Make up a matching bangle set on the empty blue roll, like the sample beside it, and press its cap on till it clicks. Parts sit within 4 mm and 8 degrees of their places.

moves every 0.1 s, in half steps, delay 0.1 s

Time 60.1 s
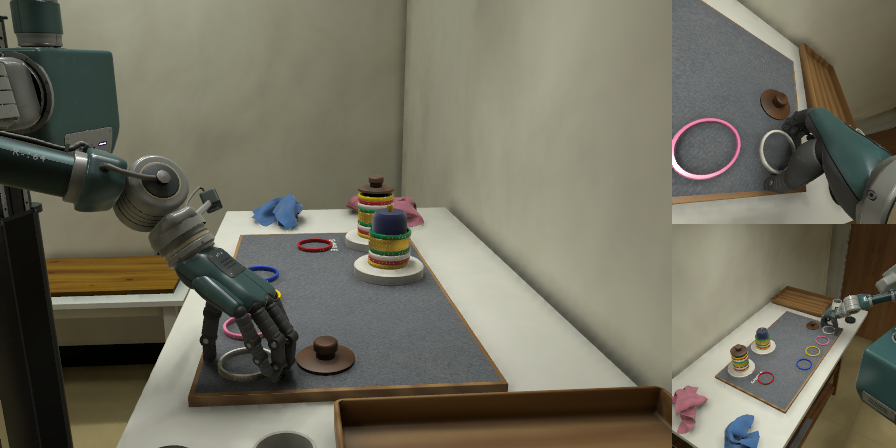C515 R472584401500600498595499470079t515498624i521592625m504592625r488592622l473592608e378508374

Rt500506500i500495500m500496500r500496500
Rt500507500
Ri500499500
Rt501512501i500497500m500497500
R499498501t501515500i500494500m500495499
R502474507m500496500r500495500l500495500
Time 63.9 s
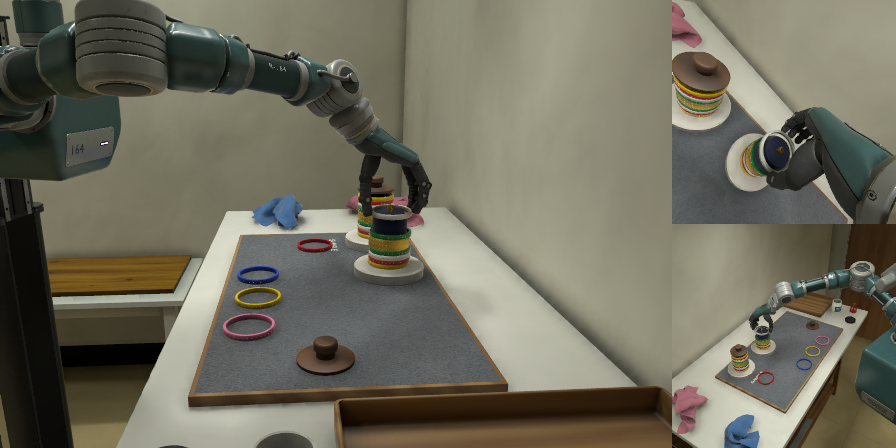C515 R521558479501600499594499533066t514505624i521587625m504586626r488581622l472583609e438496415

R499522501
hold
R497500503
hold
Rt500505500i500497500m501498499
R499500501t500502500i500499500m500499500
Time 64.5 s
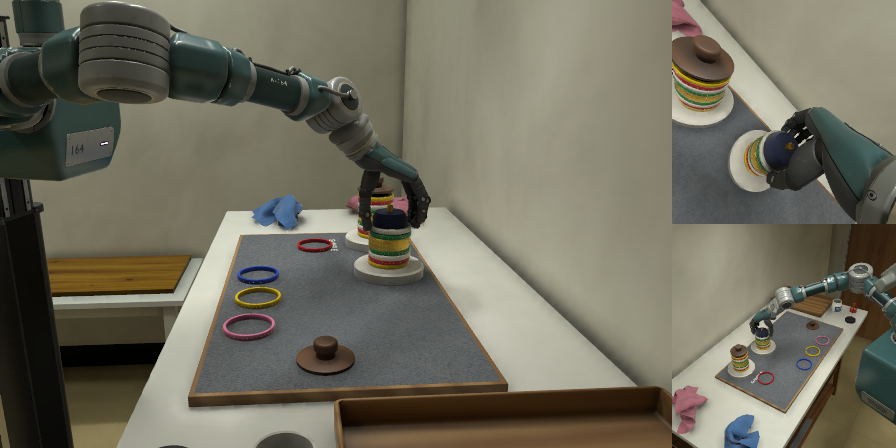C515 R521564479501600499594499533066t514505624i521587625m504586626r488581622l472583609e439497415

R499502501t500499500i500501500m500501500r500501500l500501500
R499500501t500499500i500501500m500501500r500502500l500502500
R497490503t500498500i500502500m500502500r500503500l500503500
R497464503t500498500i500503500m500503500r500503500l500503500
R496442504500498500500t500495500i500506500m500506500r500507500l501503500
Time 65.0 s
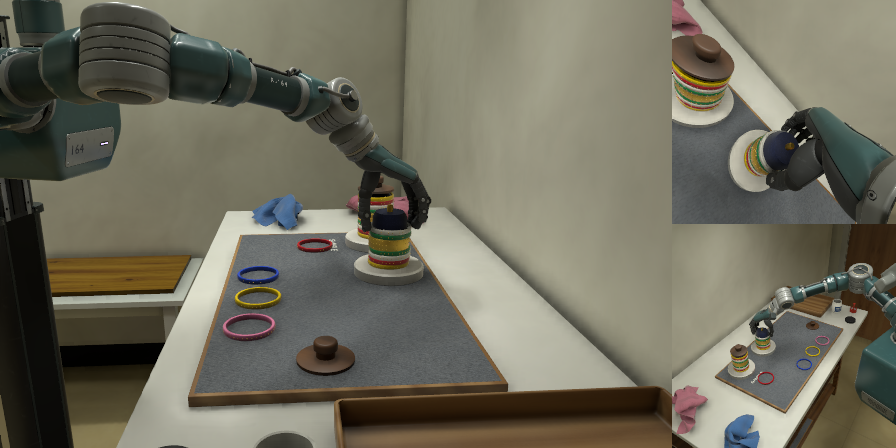C515 R521563479501600499594499533069t514504624i521589625m504588625r488583622l472585609e439497415

R488442513499490501500t501494500i500507500m500507500r500512500l501508498
R477456525499482501500i500505500
R466478537500472500500t501498500i500502500m500503500
R462492544500466500500l499504499
R458500545500464500500e500506497
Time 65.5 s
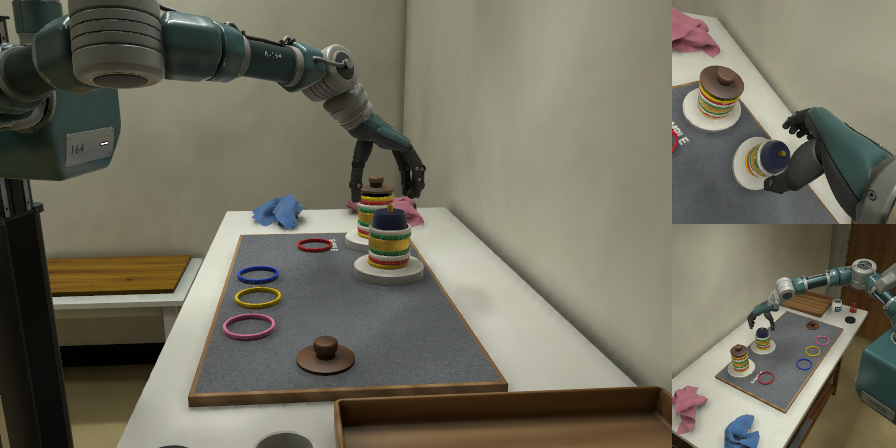C515 R517552484501600499590500545083t515497624i521596625m504595625r488596622l473594607e437493414

R458500545500464500500
R458500545500464500500
R456500547500464500500l500502499
R458500548500464500500
R458500545500464500500
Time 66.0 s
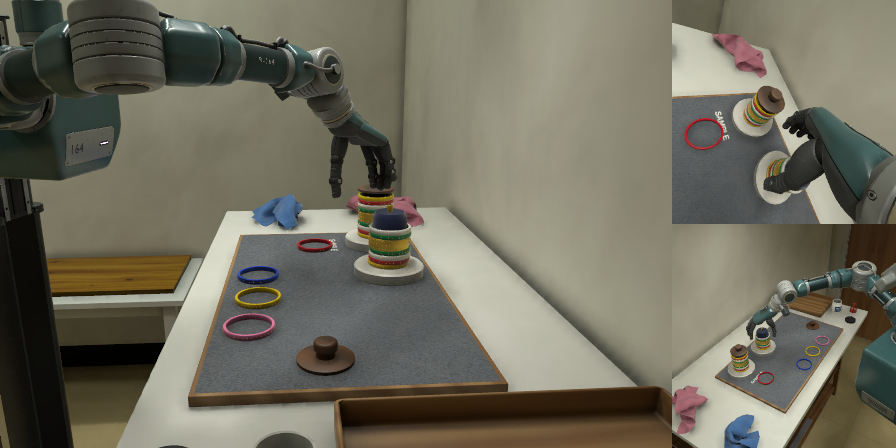C515 R506552495502600499570499572083t515497624i521596625m504596625r488596622l472595607e437495414

R458500545500466500500
R458498545499466501500
R458500545499464501500e510512515
R462502544500464500500e510514515
R466506537500464500500e512520517
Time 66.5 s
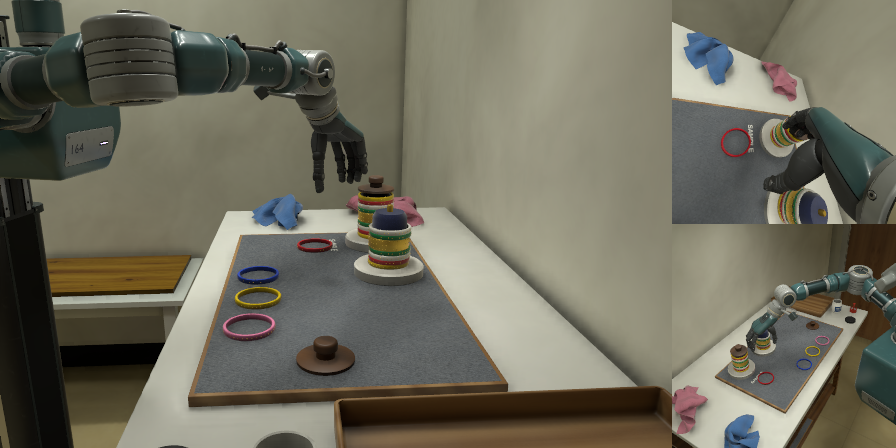C515 R495552507502600499543500590083t515497624i521596625m504596625r488596622l473595607e440499417

R471514531500466500500
R473538529500476500500
R474566528500488500500
R482588519e509546511
R492596509500498500500e504544507
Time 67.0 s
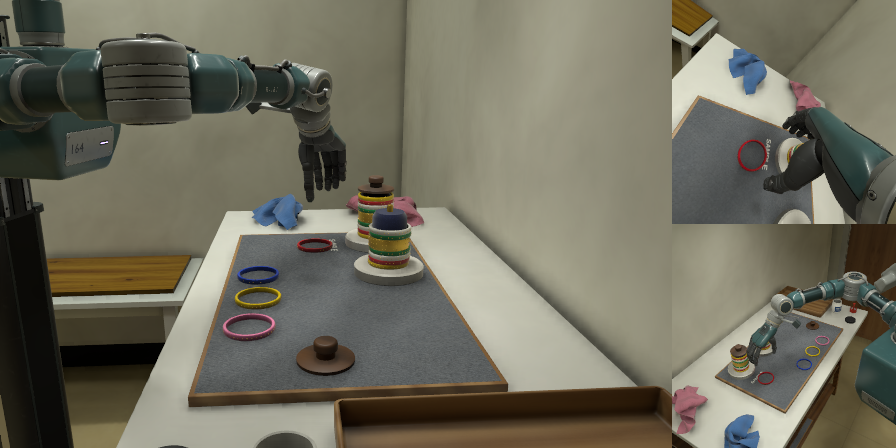C515 R487560515502600500519500598083t515497624i521596625m504596625r488596622l473595607e443506420

R497582503e502540504
R499558501
R499526501
hold
R499500501
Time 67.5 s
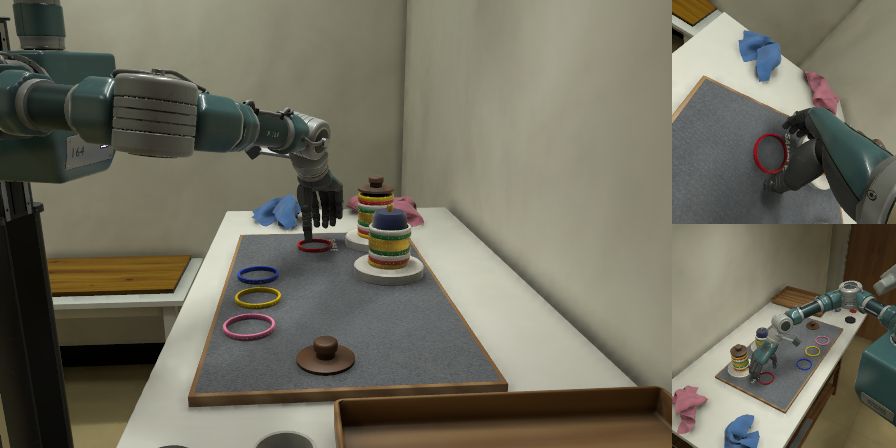C515 R487578516502600500518499598083t515497624i521596625m504596625r488596622l473595607e443515422

hold
hold
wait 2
R499516504
R500530506
R502534504499500501500
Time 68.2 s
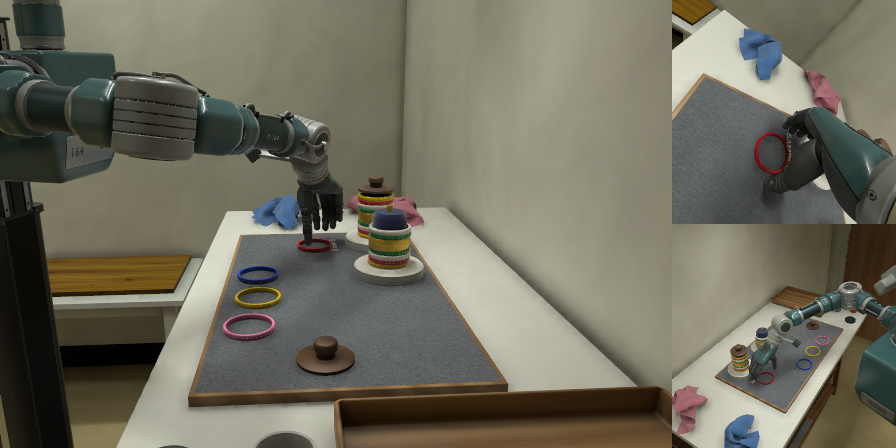C515 R487580516502600500518500598083t515497624i521596625m504596625r488596622l473595607e443516422

R500526503
R497516503
hold
R499504501
hold
Rt500504500i500497500m500497500r500499500l500497501
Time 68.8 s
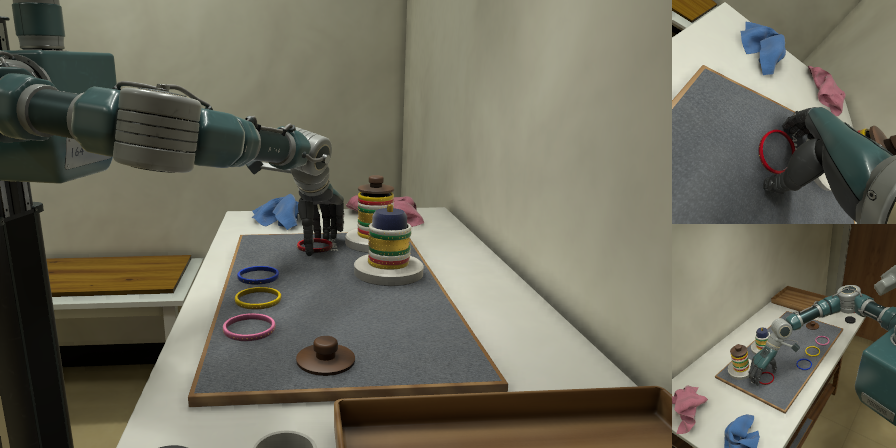C515 R487584516502600500518499598083t515497624i521596625m504595625r488596622l473595607e444519423

Rt500506500i500495500m500495500r500493500l500495502
Rt500506500i500495500r500491500l500494502
Rt500507500i500495500m500494500r500496500
Rt500507500i500494500m500495500r500496500
Rm500495500
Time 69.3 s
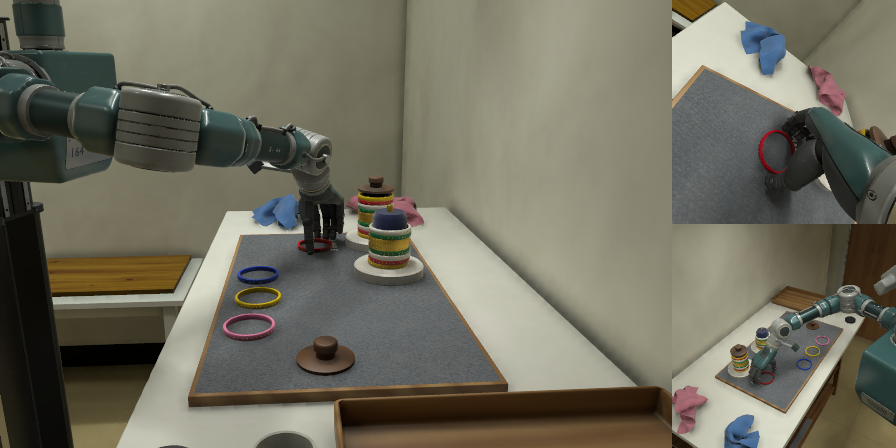C515 R487584516502600500518500598073t515503624i521591625m504591625r488589622l473588609e444519423

Rt500505501i500497501m500499501
Rt500510501i500495501m500498501r500496500l500498500
Rt501514500i500493500m500497500l500497500
Ri500492500
R499500501
R499476501m500496500
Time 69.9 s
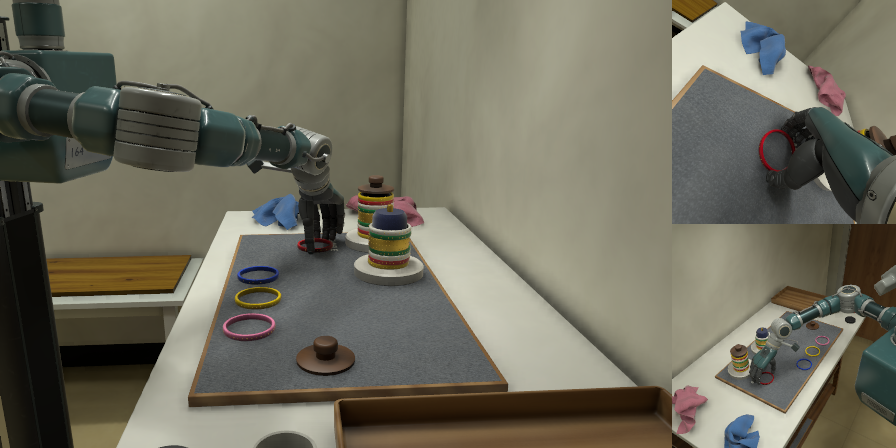C515 R487584516502600500518500598066t515507624i521589625m504588625r488583622l473585609e444519423

R500444500500502500500e500466494
R504416496501510499500e498446487
R510404490500518500500
R514398485500522500500
R518398481500524500500
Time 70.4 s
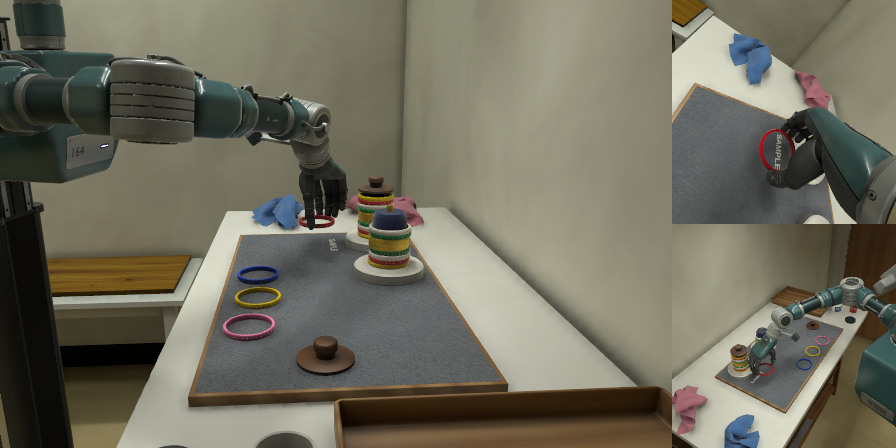C515 R488569515502600500525500597066t515507624i521589625m504588625r488583622l473585609e443509421

R526410472500528500500e487442488
R533424465500530500500e484448485
R533448465500532500500e485458489
R529468469499534499500e488470492
R529482469499534499500e490476493
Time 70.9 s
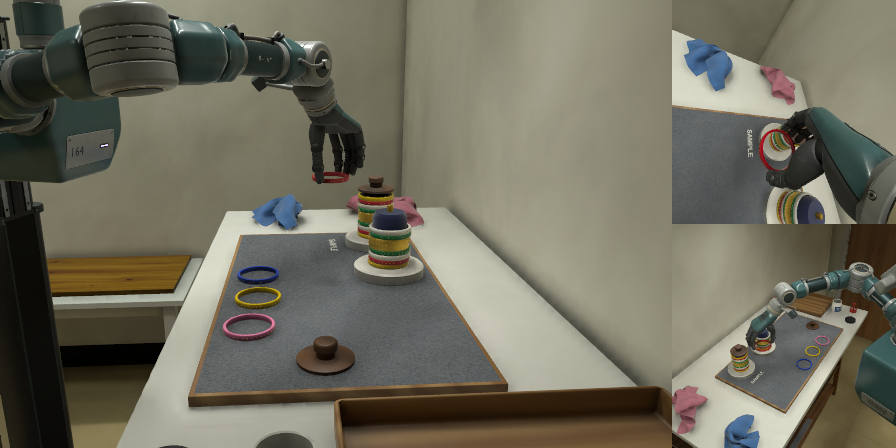C515 R496547507502600500549499587066t515507624i521589625m504588625r488583622l473585609e439495417

R529488466500534500500e490478493
R533492462500536500500
R535496462499536499500
R537498460499534499500
R537500460500534500500
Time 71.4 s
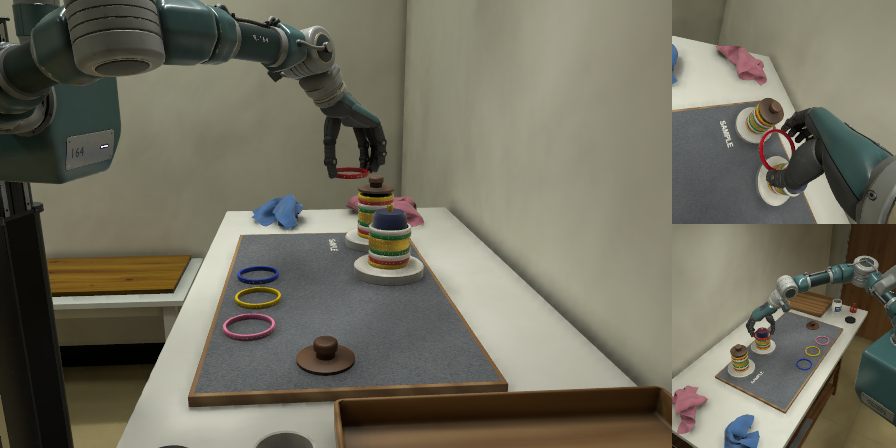C515 R505544497502600499575500566066t515507624i521589625m504588625r488583622l473585609e436489415

R535500462500536500500
R533502465499534499500
R534510463499528499500e502496504
R537522458499522499500e503508500
R534528461500516500500e506516500
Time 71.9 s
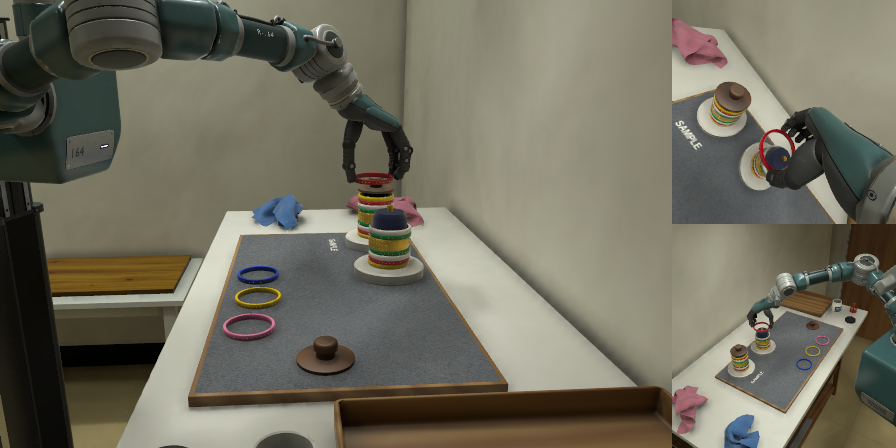C515 R515545486501600498591500541066t515507624i521589625m504588625r488583622l473585609e436487416

R526528469500510500500
R514516485
R503504497499502499500
hold
hold
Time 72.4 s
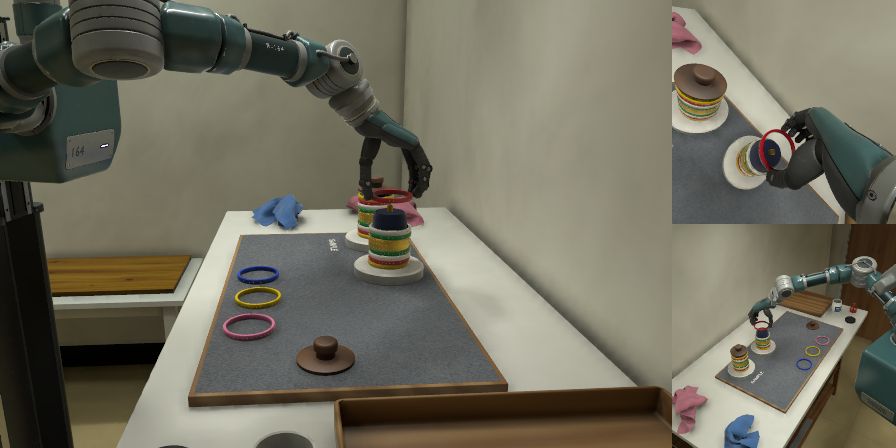C515 R521551479501600498594500533066t515507624i521589625m504588625r488583622l473585609e437490415

hold
hold
hold
R497516503
R497534503
R497538503
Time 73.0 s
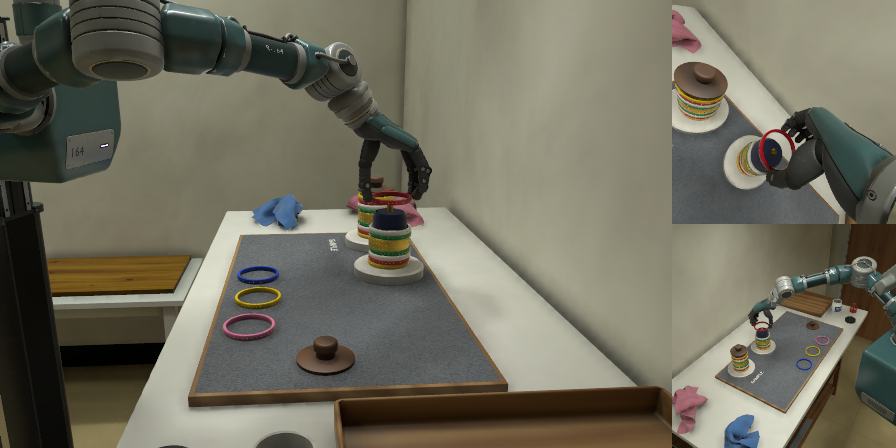C515 R521553479501600498594500533066t515507624i521589625m504588625r488583622l473585609e437490415

R497532503
R497530503
R497528503t499512500i499492500
R499516501
hold
